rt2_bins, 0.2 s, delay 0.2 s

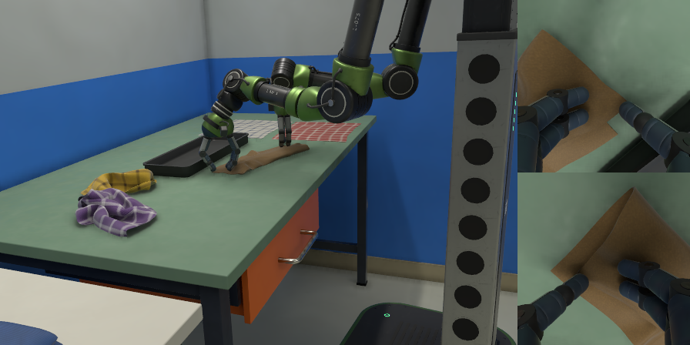R 503 -119 832, 0 -1 -100, -56 83 0, 28, tips 0 -23 145, 12 22 147, -12 22 147. L 558 174 820, 0 0 -100, 75 67 0, 28, tips 0 23 146, 12 -22 147, -12 -22 147. Base. Camera -250 1322 1204, 49 -82 -28, -87 -50 -5

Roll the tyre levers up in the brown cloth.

0 128 128 127 128 128 128 199 128 128 128 128 128 128 128 128 128 128 128 128 128 128 128 197 128 128 128 128 128 128 128 128 128 128 128 128
